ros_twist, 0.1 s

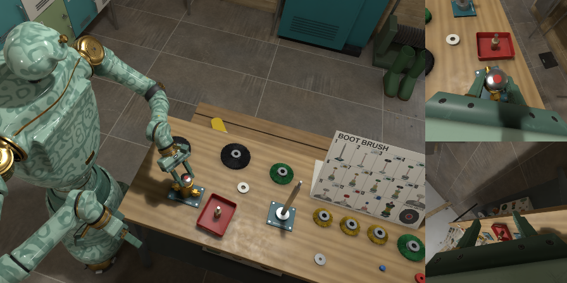R 447 -245 954, 58 1 -81, -78 28 -56, 70. L 522 40 900, 60 -28 -75, -43 -90 0, 43. Base. Camera 741 -520 1994, -13 56 -82, 95 31 6

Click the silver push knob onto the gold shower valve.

right_twist: {linear: {x: 0.000, y: 0.000, z: 0.000}, angular: {x: 0.00, y: 0.00, z: 0.00}}
right_gripper: {position: 0.070}
left_twist: {linear: {x: 0.001, y: 0.001, z: 0.070}, angular: {x: 0.00, y: 0.00, z: 0.00}}
left_gripper: {position: 0.033}
cmd_vel: {linear: {x: 0.000, y: 0.000}, angular: {z: 0.00}}
